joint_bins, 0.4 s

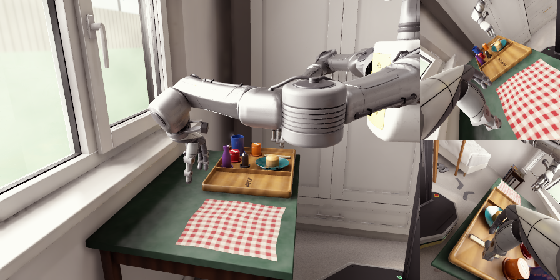R joints 46 84 -67 136 95 -40 -36, 425 -248 812, 0 0 -100, 3 100 0, 7, tips 17 34 122, 18 68 124, 7 47 80, -11 44 71. L joints 61 67 -54 92 118 -73 -61, 632 297 903, 0 -1 -100, 5 100 -1, 83, tips 11 -2 134, 26 -100 136, 7 -101 135, -11 -43 71. Torso joints 656. Base. Camera 358 1071 1242, 27 -92 -29, -96 -27 -5

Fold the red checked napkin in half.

128 128 128 128 128 128 128 215 122 95 138 133 160 138 126 173 172 128 128 128 128 128 128 128 128 128 128 203 128 128 128 128 128 128 128 128 128 128 128 128 128 128 128 128
